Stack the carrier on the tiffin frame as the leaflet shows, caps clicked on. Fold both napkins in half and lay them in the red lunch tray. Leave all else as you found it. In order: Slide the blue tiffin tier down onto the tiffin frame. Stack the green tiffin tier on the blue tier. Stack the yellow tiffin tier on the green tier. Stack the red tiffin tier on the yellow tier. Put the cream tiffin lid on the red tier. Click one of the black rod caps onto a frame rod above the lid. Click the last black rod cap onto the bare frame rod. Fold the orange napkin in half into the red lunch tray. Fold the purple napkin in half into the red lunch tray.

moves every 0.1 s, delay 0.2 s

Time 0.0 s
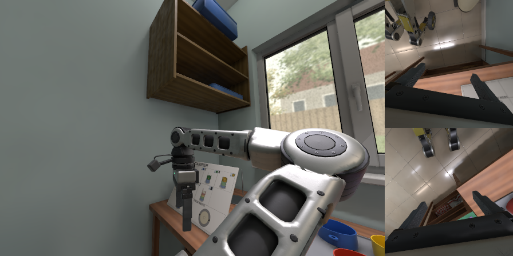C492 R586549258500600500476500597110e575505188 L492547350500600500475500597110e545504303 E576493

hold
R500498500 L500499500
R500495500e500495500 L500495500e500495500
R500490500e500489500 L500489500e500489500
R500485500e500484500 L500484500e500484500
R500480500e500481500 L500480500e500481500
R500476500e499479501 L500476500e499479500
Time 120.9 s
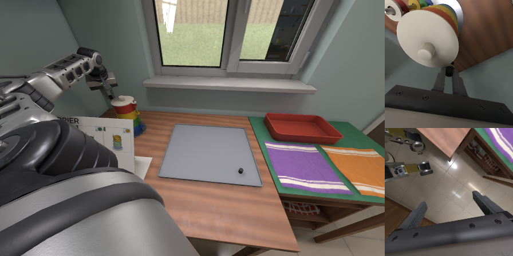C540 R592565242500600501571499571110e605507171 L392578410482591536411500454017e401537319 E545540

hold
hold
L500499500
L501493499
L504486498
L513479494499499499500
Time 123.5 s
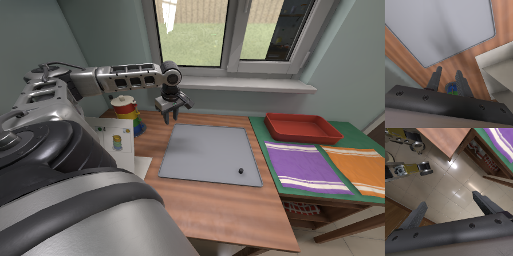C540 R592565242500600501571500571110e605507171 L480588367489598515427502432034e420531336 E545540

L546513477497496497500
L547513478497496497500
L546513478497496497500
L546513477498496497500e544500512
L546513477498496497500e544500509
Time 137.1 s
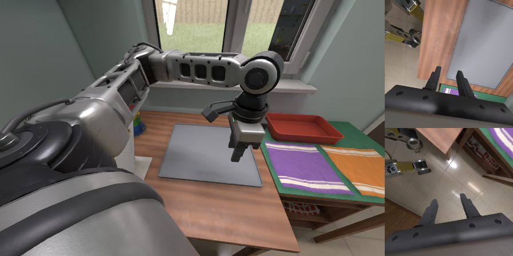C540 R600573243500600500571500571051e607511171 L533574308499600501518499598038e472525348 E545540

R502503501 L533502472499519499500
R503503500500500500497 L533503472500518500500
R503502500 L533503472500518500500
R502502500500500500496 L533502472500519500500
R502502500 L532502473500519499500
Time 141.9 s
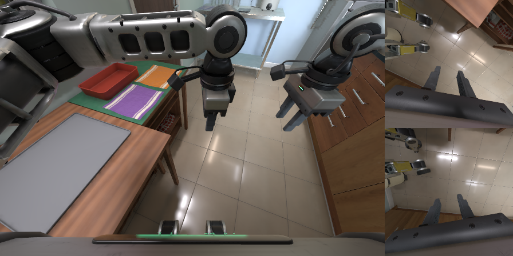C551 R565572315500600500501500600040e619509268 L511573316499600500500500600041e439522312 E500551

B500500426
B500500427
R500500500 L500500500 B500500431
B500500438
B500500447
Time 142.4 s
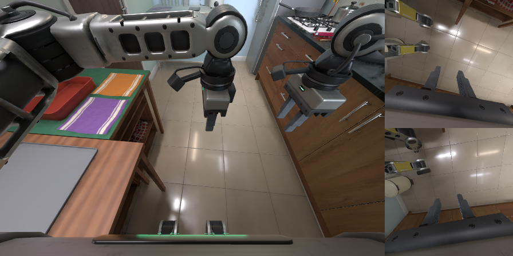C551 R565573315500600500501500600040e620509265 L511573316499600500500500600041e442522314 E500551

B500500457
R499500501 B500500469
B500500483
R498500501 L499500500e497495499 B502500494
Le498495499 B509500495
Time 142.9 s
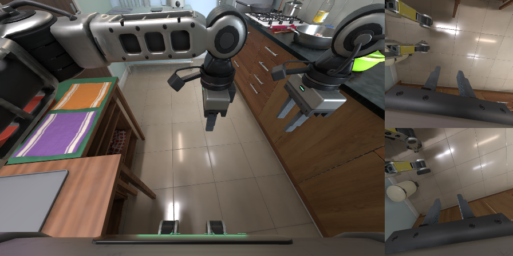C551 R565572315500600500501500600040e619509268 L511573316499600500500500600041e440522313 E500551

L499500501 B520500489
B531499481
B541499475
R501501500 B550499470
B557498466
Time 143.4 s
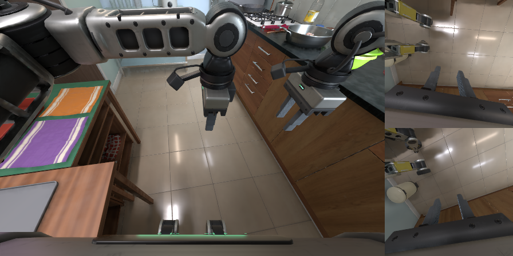C551 R565572315500600500501500600040e619508269 L511572316499600500500500600041e439520312 E500551

L501500501 B561498462
B564498460
R501500500 B566497460
B565497461
B562498462
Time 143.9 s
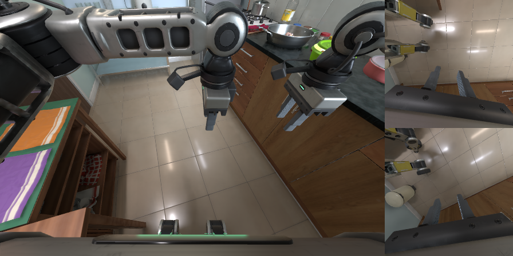C551 R565572315500600500501500600040e620509270 L511572316499600500500500600041e441520317 E500551

B557498464
B551498468
B544499473
B535499479
R499499499 L499500499 B524500485
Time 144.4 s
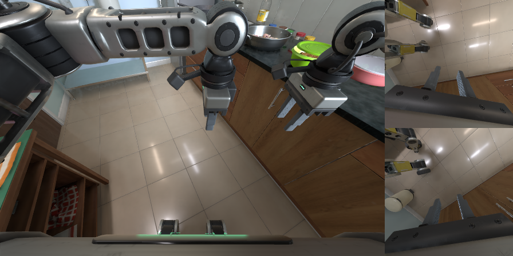C551 R565572315500600500501500600040e619509269 L511572316499600500500500600041e440520315 E500551

R499499499 B513500492
B504500499
B501500505
B504500509
B508500514
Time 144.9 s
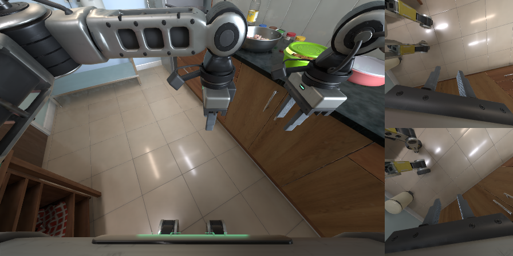C551 R565572315500600500501500600040e619509269 L511572316499600500500500600041e439520312 E500551

B511500519
B514500525
R499500500500499500500 L499500500 B516501530
B518501534
B521501538
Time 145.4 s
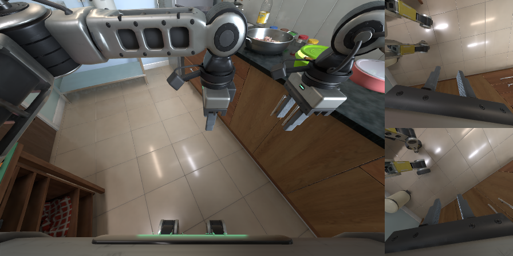C551 R565572315500600500501500600040e618509271 L511572316499600500500500600041e438520313 E500551

L500500500500499500500 B523501543
R500500501 B525501548
B528501552
B530501556
B532502560
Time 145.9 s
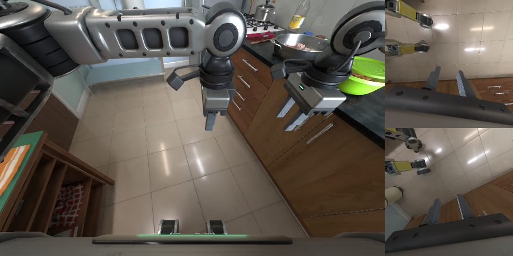C551 R565572315500600500500500600040e618508273 L510572316499600500500500600041e437520313 E500551

L499500500 B533502563
B535502566
B537502569
B539503573
B540503575
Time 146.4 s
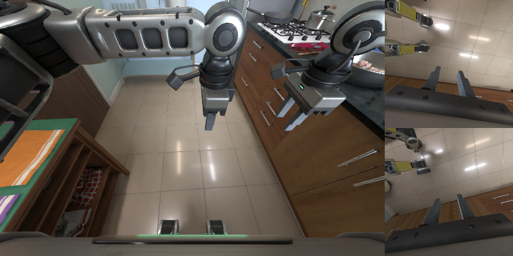C551 R565572316500600500500500600040e617508274 L510572316499600500499500600041e436520313 E500551

B541503577
R499500500 B542503579
B543503582
B543503583
B544504584
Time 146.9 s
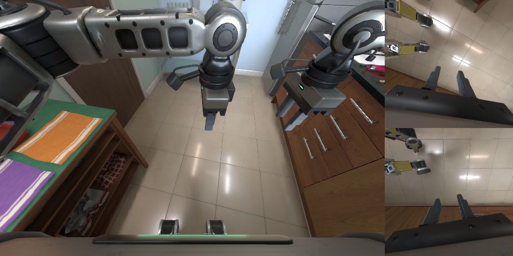C551 R564572316500600500500500600040e617508275 L510572316499600500499500600041e436520313 E500551

B545504584
B545504585
B545503585
B545503585
B545503585
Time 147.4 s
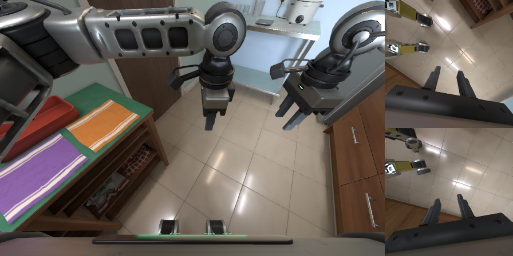C551 R564572315500600500500500600040e617508275 L510572316499600500499500600041e436520312 E500551

B545504585
B544504583
B543503582
B542503580
B542503578
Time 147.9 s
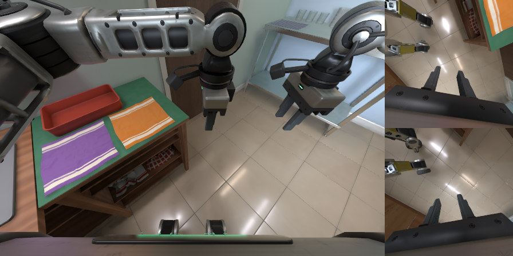C551 R564572315500600500500500600040e619508269 L510572316499600500499500600041e439520312 E500551

B541503576
B539503574
B537503571
B536502568
B534502565
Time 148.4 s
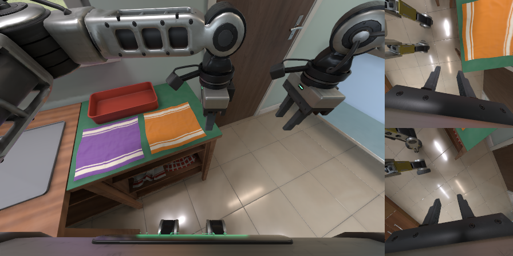C551 R564572315500600500500500600040e617508274 L510572316499600500499500600041e436520312 E500551

R501500500 B532502561
B531501557
B529501554
B526501550
B524501545
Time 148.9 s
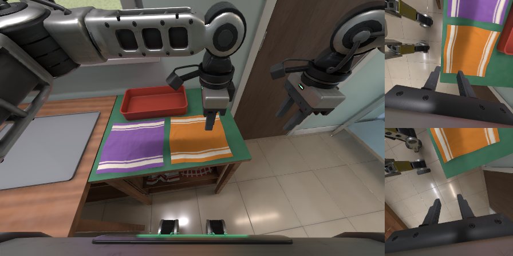C551 R565572316500600500500500600040e618508273 L510572316499600500500500600041e437520312 E500551

B522501541
L501500500 B519501536
B516500532
B514500527
R501500499 B512500522
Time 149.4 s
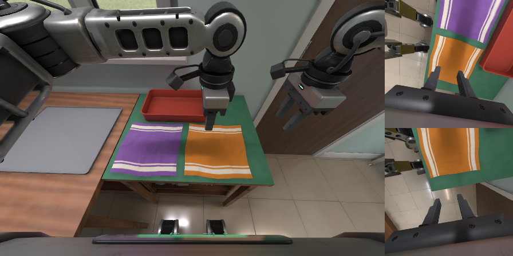C551 R565572315500600500500500600040e618508271 L510572316499600500499500600041e438520312 E500551

B509500516
B506500512
L501499499 B504500507
hold
hold
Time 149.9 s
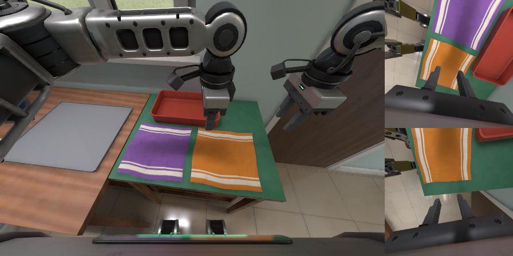C551 R565572315500600500500500600040e619509269 L510572316499600500500500600041e439520312 E500551

hold
hold
R500500500
hold
hold
R499507499500501500500 L499507501500501500500
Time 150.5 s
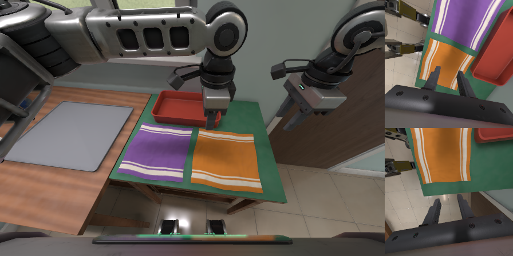C551 R565572315500600500500500600040e619509268 L511572316499600500499500600041e439520312 E500551

R498515499500502500500 L497515503500502500500
R497527497500504500500e502514505 L495526505500504500500
R496536496500505500500 L493536506500506499500
R496542496500506500500 L492542507500507499500
R495543496500507500500e499519510 L491543508500506500500
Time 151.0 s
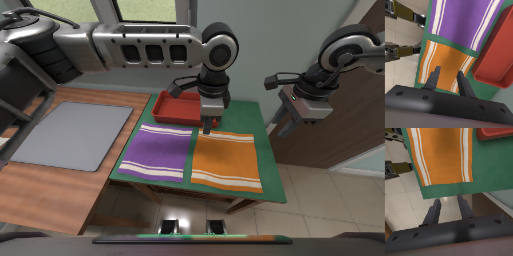C551 R564583314500600500506500600040e619513271 L509583318499600500505500600041e437526313 E500551

R496540496500506500500e499520509 L493540507500505500500
R497535497500504500500e499514508 L495535505500504499500
R498529499 L497528502
R499523499 L499522501500501500500
R500516500e500512502 L500516500
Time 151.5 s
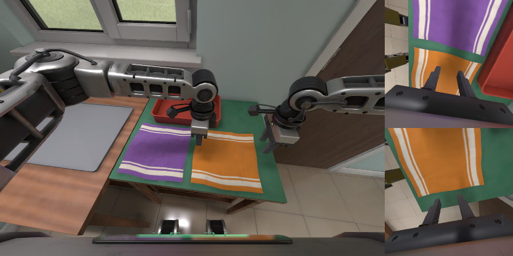C551 R562604313500600499514501599040e618522276 L505604321500600500514500599041e434537312 E500551

R501509500 L501510500
R501504500
hold
hold
hold
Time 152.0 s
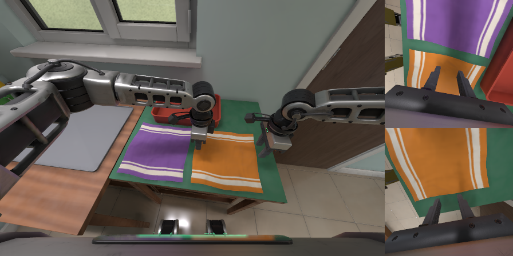C551 R562608313500600500514500599040e618525277 L505608321500600500514500599041e435540312 E500551

R500505500 L500505500
R499511500 L500512500
R499520500501500501500 L500520500
R499526500 L500526500e505509499
R500528500 L500528499e504512498
R500527500 L500526500e503515497
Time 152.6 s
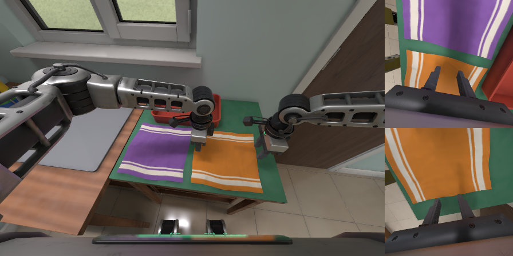C551 R562615312499600500514500599040e617528279 L505615321500600500514500599041e436544311 E500551

R500521500 L500522500e504511498
R500515500e498510502 L500516500e504506499
R500509500e500510500 L501509500501500500500e502505499
R500505500e500507499 L500504500
Re500505499 L500503500
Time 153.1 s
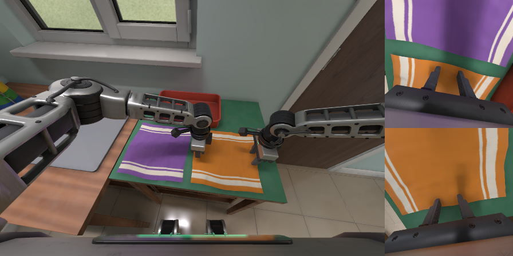C551 R561626312499600500514500599040e615534281 L505626321500600500514500599041e438549310 E500551

hold
hold
R500503500500500500493 L500503500500500500493
R500503500500500500490 L500503500500499500490
L500503500500499500490
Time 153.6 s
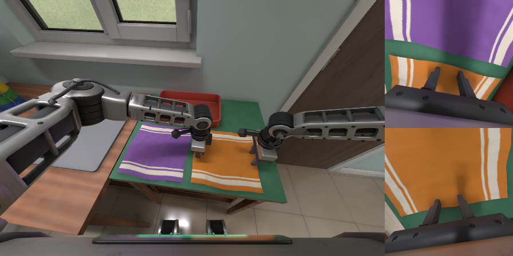C551 R561626313500600500514500599034e615535281 L506626321500600500515500599039e438549310 E500551

R501503501500500500490 L500503501500499500490
R501503501500500500490
R501503501500499500495 L500503501500500500495
hold
R501503500500500500493 L500503500500499500493
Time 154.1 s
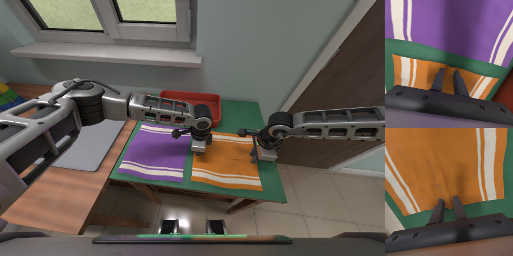C551 R561626313500600500513500599017e615535281 L506626321500600500513500599018e438549311 E500551

hold
R501503500500500500497 L500503500500500500497
L500503500500500500500
R501503500500499500495 L499503500500499500495
hold
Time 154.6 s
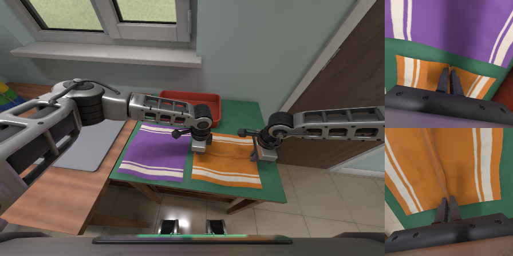C551 R561626313500600500513500599007e615535281 L506626321500600500513500599007e438549310 E500551

R501503501
hold
hold
R501502501500499500500 L500502500
L500502500500499500500
hold
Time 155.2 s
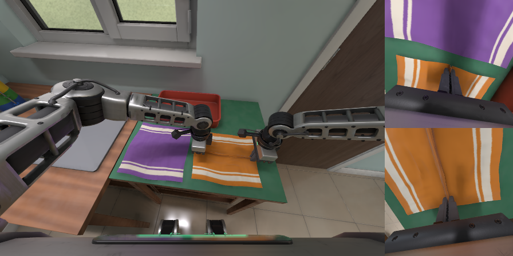C551 R561626313500600500512500599002e615534281 L506626321500600501512499599002e438549310 E500551

hold
R501496501 L499496500
R500489501 L499489500
R498478501 L498478501
R495469503501500500500 L495470503
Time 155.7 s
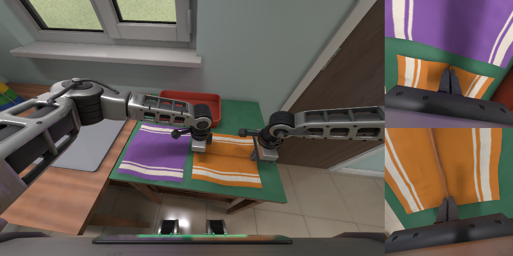C551 R561624313500600500511500599002e615533280 L505624321500600501511499599002e437548310 E500551

R488467510502500500500 L487467510502500500500
R479469517503501499500 L479469517503500500500
R470472522504501499500 L471471522504501500500
R466473526506501499500e477486527 L465473525506501499500
R465473528506500499500e473485528 L464473527506501499500
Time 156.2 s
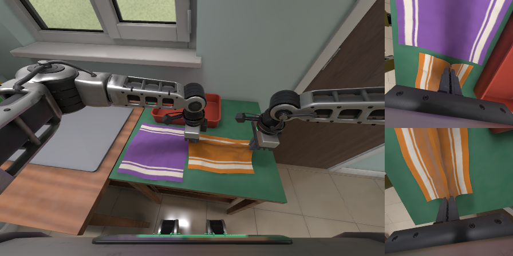C551 R552608319500600505512495599002e612528285 L497608327500600505512495599002e427538311 E500551

R464473528506500499500e472487526 L464474528506501500500
R464474527506501500500e471487523 L464474528506500500500
R465474527506501500500 L464474527506500499500
R464473528506501499500 L464473527506501500500e475484487
R465473528507501499500 L465474528506501500500
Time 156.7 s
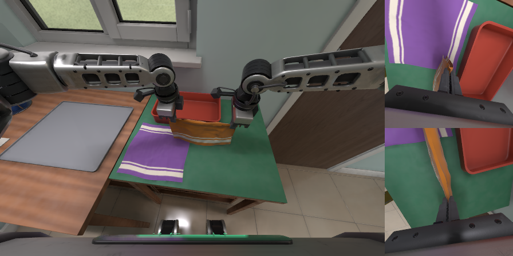C551 R533592334502599516513484598002e596520299 L477593342503599517513483598002e410530305 E500552

R470476530507500499500 L469476531507500499500
R476480534508500499500 L475480534508500499500
R487488541510500499500 L486487541510500499500
R497494548512500499500 L496494548511500499500
R505500552512500499500e487502505 L504499552512500499500e516503512
